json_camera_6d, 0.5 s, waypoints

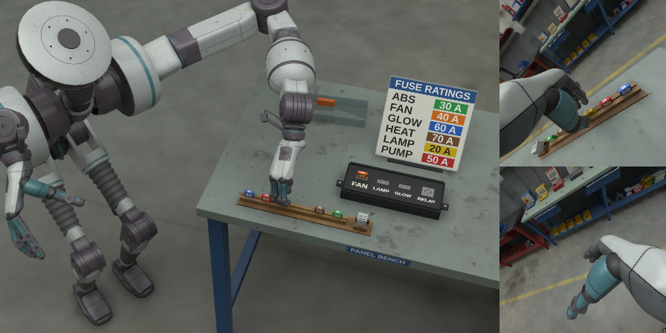R -432 135 1495, 76 60 23, -55 79 -25, 119, tips 21 -14 152, 30 130 154, 6 130 155. L 103 81 1913, 14 75 64, 31 -65 69, 26, tips 21 -34 153, 34 -81 154, 9 -81 154. Base. Camera 1494, -1 -70 -72
{"right": {"position": [-0.432, 0.135, 1.495], "rotation": [0.331, -0.067, -0.941, -0.553, 0.795, -0.251], "gripper": 0.119, "thumb": [0.021, -0.014, 0.152], "index": [0.030, 0.130, 0.154], "middle": [0.006, 0.130, 0.155]}, "left": {"position": [0.103, 0.081, 1.913], "rotation": [-0.940, -0.107, 0.324, 0.313, -0.649, 0.694], "gripper": 0.026, "thumb": [0.021, -0.034, 0.153], "index": [0.034, -0.081, 0.154], "middle": [0.009, -0.081, 0.154]}, "base": [0.000, 0.000, 0.000]}

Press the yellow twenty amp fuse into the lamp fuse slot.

{"right": {"position": [-0.432, 0.135, 1.495], "rotation": [0.331, -0.067, -0.941, -0.553, 0.795, -0.251], "gripper": 0.119, "thumb": [0.021, -0.014, 0.152], "index": [0.030, 0.130, 0.154], "middle": [0.006, 0.130, 0.155]}, "left": {"position": [0.098, 0.092, 1.927], "rotation": [-0.940, -0.106, 0.324, 0.312, -0.647, 0.696], "gripper": 0.012, "thumb": [0.021, -0.040, 0.153], "index": [0.034, -0.072, 0.154], "middle": [0.009, -0.073, 0.154]}, "base": [0.000, 0.000, 0.000]}
